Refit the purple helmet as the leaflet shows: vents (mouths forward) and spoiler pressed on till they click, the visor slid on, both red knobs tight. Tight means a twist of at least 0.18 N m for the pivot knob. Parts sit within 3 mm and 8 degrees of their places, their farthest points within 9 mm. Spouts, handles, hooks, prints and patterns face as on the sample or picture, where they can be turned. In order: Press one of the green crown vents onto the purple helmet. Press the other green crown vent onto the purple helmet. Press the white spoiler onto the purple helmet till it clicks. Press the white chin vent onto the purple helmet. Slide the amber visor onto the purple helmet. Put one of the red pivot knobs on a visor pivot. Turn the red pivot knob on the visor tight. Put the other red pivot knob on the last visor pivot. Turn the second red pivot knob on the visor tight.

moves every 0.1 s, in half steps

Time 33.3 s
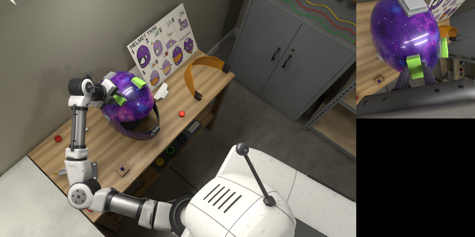C564 R452756393541586531563448558031e433745294

R508532518502496503500
R508532518502496503500
R508532518504496503500
hold
hold
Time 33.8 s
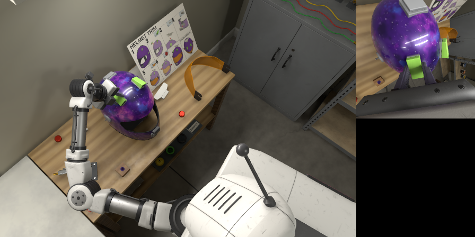C564 R452757393539586533563449559031e433745293

R509534520
R510536522500500500500
R511538524
R511542524497500499500
hold
R511542524
R511540524
R509536520
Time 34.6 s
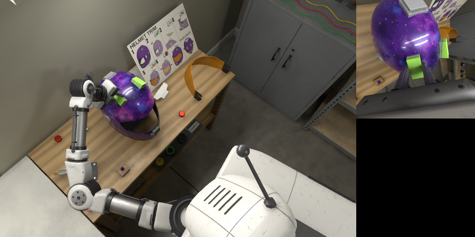C564 R452757393539586533563449559031e433745293

R507528517
R506518510500500500500
R504510507
R502502503
R501498502
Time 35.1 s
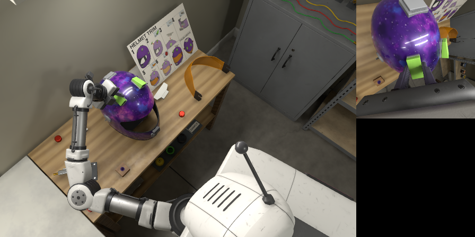C564 R452757393539586533563449559031e433746293

R500494500e499492494
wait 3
R499494498500500500523
hold
R499494498
hold
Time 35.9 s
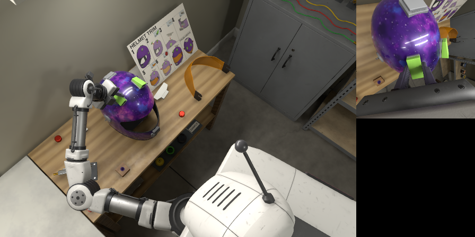C564 R452757393539586533563449559031e433745292

hold
R499500498500500500500
hold
R498496497
R495486491
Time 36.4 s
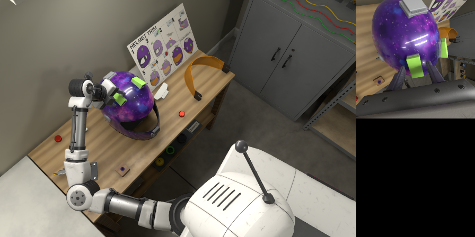C564 R451755393539586533563449559054e433744292

R494472485497502499500
R496462480497502499524
R516462480497498504500
R541470484499494510500e498474488
R570480491499492514500e499468494
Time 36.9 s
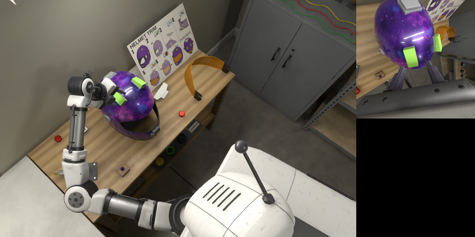C564 R454747388536587532563451560054e432739290

R592488497499490519500e501464502
R600496504499488523500
R603500512500486525500
R599508518501486527500
R595514527501486527500e526444559
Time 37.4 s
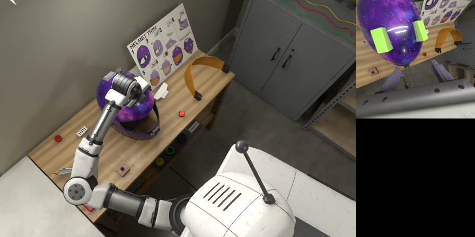C564 R479746390514593535565465568078e434729296

R588526538500484530500e534440570
R579536547502484529500e546446582
R567550554502484529500
R554562559501484527500
R541570562503486526500
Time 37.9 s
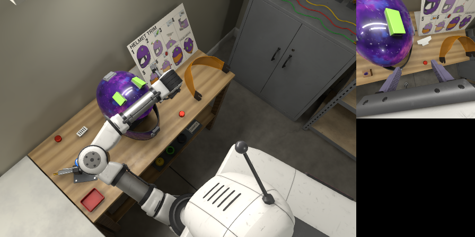C564 R497757403484592535561481577078e446717317

R532574565504488523500
R522580563503488521500
R516586562502490520500e554520568
R511588560502490520500e553526562
R505590559503492517500e553536558
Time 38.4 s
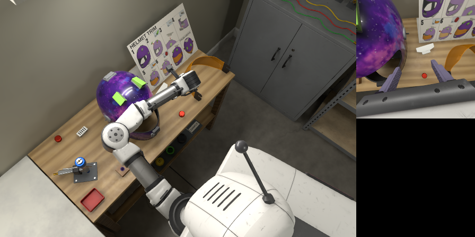C564 R503778419463587534556491582078e460721336

R503592558502492515500e553544553
R499594556502492515500e552548549
R496594555503492514500e552552544
R493596554502494512500e551556538
R491596553501494511500e554560536
